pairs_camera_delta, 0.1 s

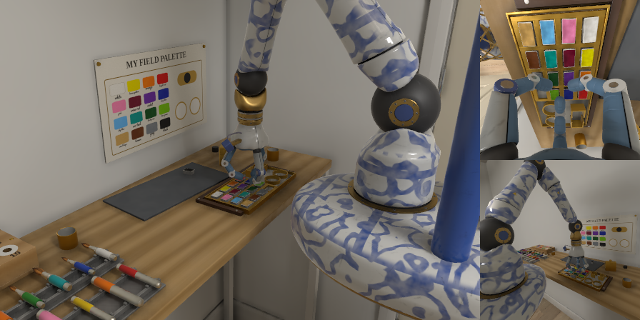R 23 49 1059, -1 93 37, -42 -34 84, 26, tips 0 -21 133, 18 11 133, -18 10 132. Base. Camera 474, 1 -93 -37

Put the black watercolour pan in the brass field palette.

position x=-46 y=-15 z=+25 rotation rx=-0.1 ry=+5.6 rz=+2.2 grip=-1 thumb thumb_x=+0 thumb_y=+0 thumb_z=+0 index index_x=+0 index_y=-1 index_z=-1 middle middle_x=+0 middle_y=+0 middle_z=+1 | base forward=+0 left=+0 turn_left=+0.0
